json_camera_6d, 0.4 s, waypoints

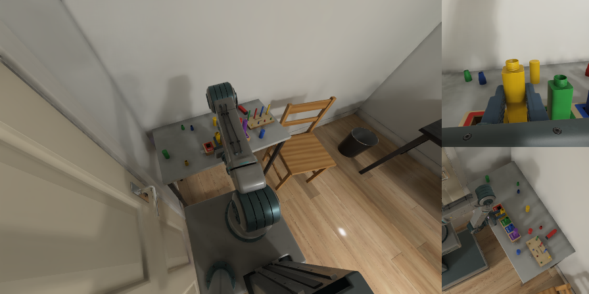R -19 -51 877, -39 -71 59, 92 -32 23, 26. Base. Head -19 55. Camera 775, 0 -57 -82
{"arm": {"position": [-0.019, -0.051, 0.877], "rotation": [-0.025, -0.628, -0.777, 0.921, -0.317, 0.226], "gripper": 0.026}, "base": [0.000, 0.000, 0.000], "head": [-0.330, 0.966]}

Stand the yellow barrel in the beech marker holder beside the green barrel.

{"arm": {"position": [-0.018, -0.036, 0.898], "rotation": [-0.026, -0.629, -0.777, 0.920, -0.319, 0.228], "gripper": 0.021}, "base": [0.000, 0.000, 0.000], "head": [-0.330, 0.966]}
